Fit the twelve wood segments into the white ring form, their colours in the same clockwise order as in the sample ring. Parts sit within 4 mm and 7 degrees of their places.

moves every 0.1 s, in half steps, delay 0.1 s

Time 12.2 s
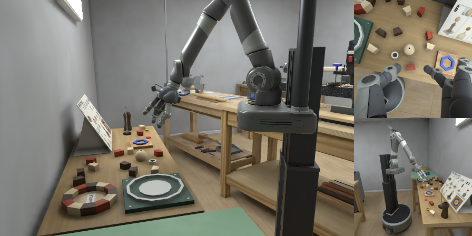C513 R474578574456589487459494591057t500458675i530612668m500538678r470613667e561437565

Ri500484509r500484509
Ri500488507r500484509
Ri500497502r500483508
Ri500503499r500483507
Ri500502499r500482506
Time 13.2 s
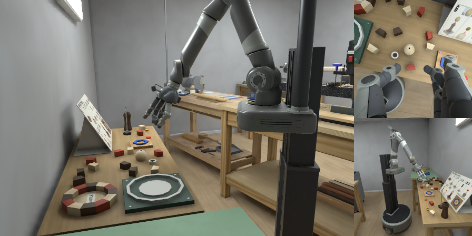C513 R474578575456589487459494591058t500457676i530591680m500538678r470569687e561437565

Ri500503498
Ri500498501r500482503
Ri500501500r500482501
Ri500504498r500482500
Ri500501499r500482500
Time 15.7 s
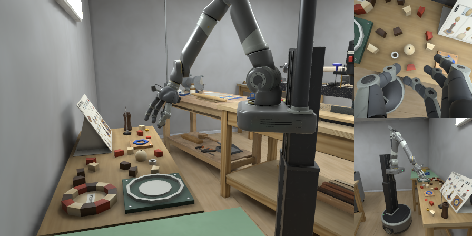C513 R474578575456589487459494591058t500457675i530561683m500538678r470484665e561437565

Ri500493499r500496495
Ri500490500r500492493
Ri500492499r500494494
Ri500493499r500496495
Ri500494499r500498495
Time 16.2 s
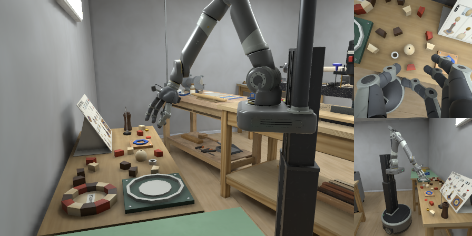C513 R474578575456589487459494591058t500457675i530553682m500538678r470480659e561437565

Ri500494498r500498495
Ri500495498r500498495
Ri500495498r500498495
Ri500496498r500498495
Rr500498495
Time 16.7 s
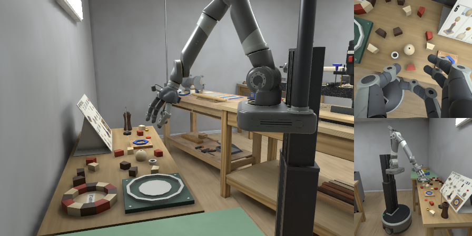C513 R474578575456589487459494591058t500457675i530544679m500538678r470477650e561437565

Rr500499495
R498500498r500499495
R491502493r500499495
R478506484r500499495
R459512470498500502500r500499495
R441516458498502502500r500499495
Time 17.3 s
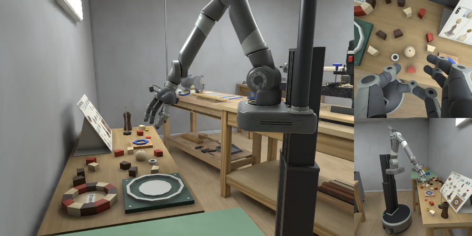C513 R471579572456589486459494591058t500457675i530542678m500538678r470474642e559438565

R426520447498504504500r500499495
R417522440r500499495
R413524439500504504500r500500495
R411524437498504504500r500500495
R413524437498504504500r500500495
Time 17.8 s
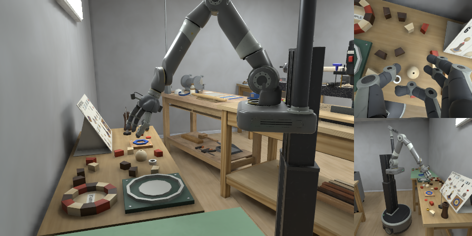C513 R446586555453587486462494592058t500457675i530542678m500538678r470473633e539447561

R413524439498504504500r500500495
R413524437498504504500r500500495
R413524437501504506500r500500495
R413524439501504506500r500500495
R413526439498504504500r500501495
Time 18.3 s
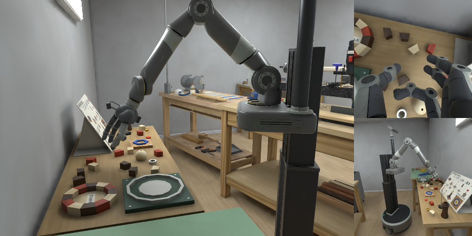C513 R424592539450586487465494593058t500457675i530542678m500538678r470474626e525456549

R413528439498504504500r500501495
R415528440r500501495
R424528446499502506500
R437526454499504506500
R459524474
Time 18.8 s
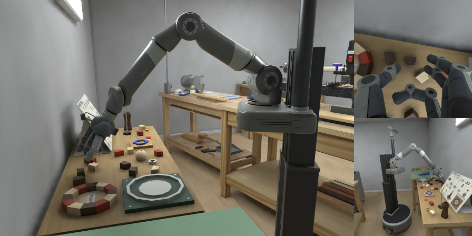C513 R402600522448584487468494594058t500457675i530542678m500538678r470475619e512473531

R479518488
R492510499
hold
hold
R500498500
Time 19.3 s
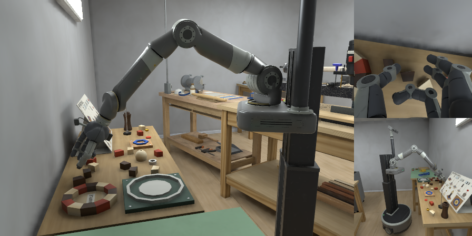C513 R398604519447584488469494595058t500457675i530542678m500538678r470475619e508480526

hold
hold
R506500499502498496500
R514500499503496490500
R523498494506492481500
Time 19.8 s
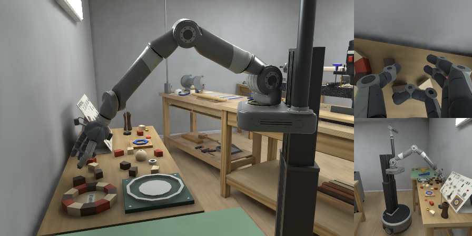C513 R399604519450586488467494594058t500457675i530542678m500538678r470475619e509480524

R533498493511488475500
R537496492513486471500
R537498492513488471500
R530498495512492479500
R518498498509494487500
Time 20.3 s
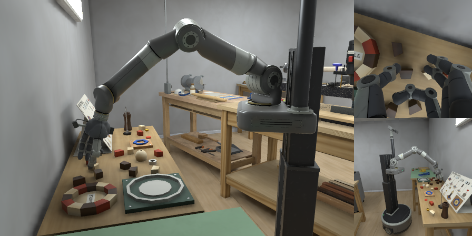C513 R408603518471595493456494590058t500457675i530542678m500538678r470475619e510483514

R508498499
R504500500500500496500
R502502500500500498500
hold
R500500500t500498500i500534502m500505500r500512528
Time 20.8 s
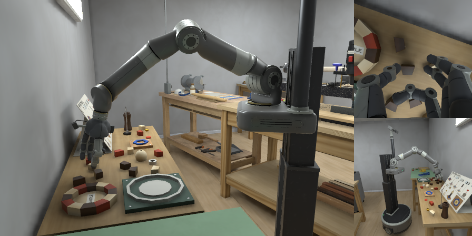C513 R410603517476597495454493589058t500457675i530542678m500538678r470475619e510484512

Ri500575485r500572563
Ri500568484m500504500r500647535
Ri500543483
Ri500517489
Ri500510493
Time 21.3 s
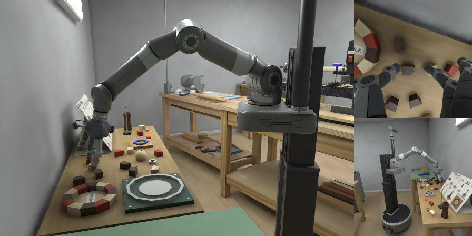C513 R410603517476597495454493589064t500455675i530615665m500542678r470609669e510484512

Ri500509493r500509492
hold
hold
R504502500496500504500
R508504501495500511500
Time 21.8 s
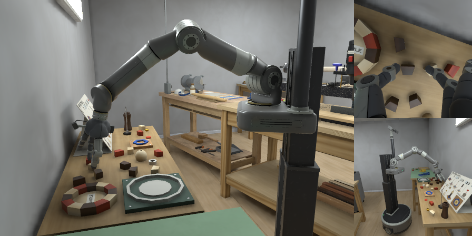C513 R410603517474596494454494589064t500455675i530625657m500542678r470624657e511483513

R516506502490500519500
R522508500486498524500
R522508502488498523500
R518510502490500519500e502468576
R516510502490500517500e497480591
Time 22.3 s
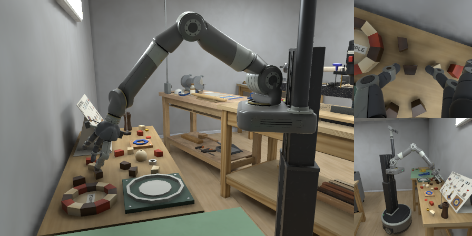C513 R414605517458589485454493589064t500455675i530625657m500543678r470624657e513474523

R514512503491500515500
R511512505493500511500
R504504502495500507500
hold
hold
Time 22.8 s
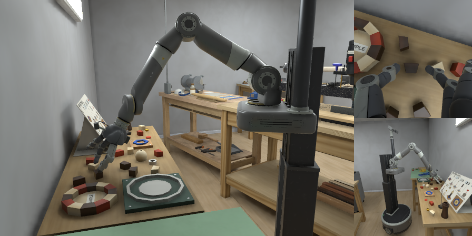C513 R417607518449584480455494589064t500455675i530625657m500543678r470624657e511472549

hold
hold
hold
R500512500500498500500t500505500m500495500
R500524502t500512500m500488500
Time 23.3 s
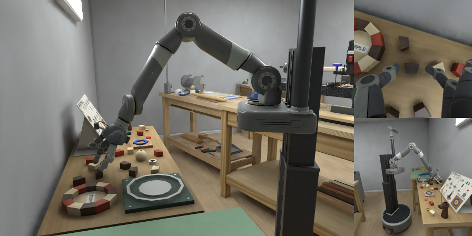C513 R417609517449584480455494589063t500456675i530625657m500542678r470624657e511473550

R498528502500498500500m500488500
R498526502500498500500t500512500m500488500
R500520498t500512500m500488500
R500514500t500501500m500499500
R500506500t500501500i500497502m500496499r500497503
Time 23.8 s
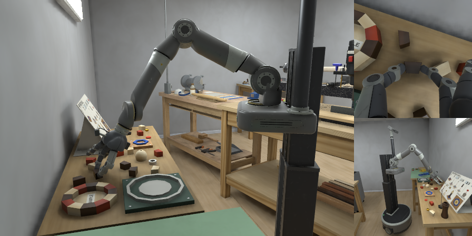C513 R417615518449584479454494588035t500469676i530625657m500528679r470624657e508478555

Rt500500499i500495504m500496498r500495504
R502500500t500504499i500494505m500493498r500494505
R500496500i500492506m500495499r500492506
R500486500i500492506
R504474498i500493505r500494504
